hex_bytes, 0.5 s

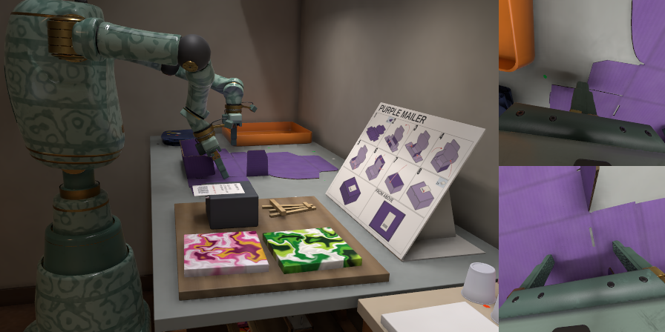R -87 396 1420, 40 91 8, 21 0 -98, 110. L -60 376 1757, 0 100 0, 20 0 -98, 0. Base. Camera 1237, 0 26 97, 100 -1 0

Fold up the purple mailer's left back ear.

7F580186C8008008000008417C2958800800800FFF800800800
